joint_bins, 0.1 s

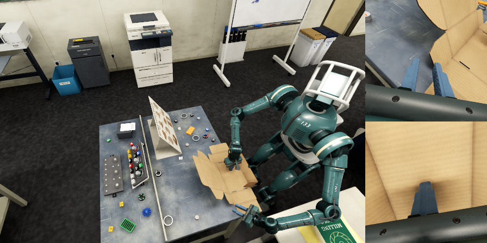R joints 58 14 -79 81 61 -83 152, 456 -3 775, 1 8 -100, 100 4 2, 0. L joints 27 46 -33 73 112 -49 104, 557 260 810, 48 -74 -47, -84 -55 1, 25. Torso joints 386. Base. Camera 985 564 2009, -20 -65 -73, -96 28 1

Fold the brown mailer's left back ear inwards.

128 128 128 128 128 128 128 0 142 114 126 104 125 122 120 59 128 128 128 128
